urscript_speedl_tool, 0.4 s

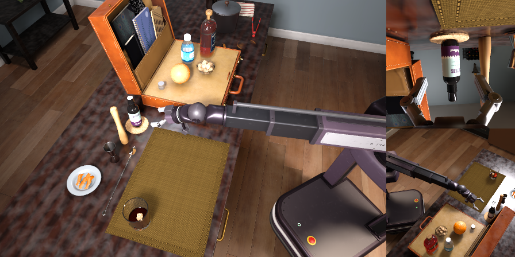R -160 813 698, -87 42 25, -27 0 -96, 70. Camera 895, -1 79 62, 100 1 0

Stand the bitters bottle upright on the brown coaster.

halt
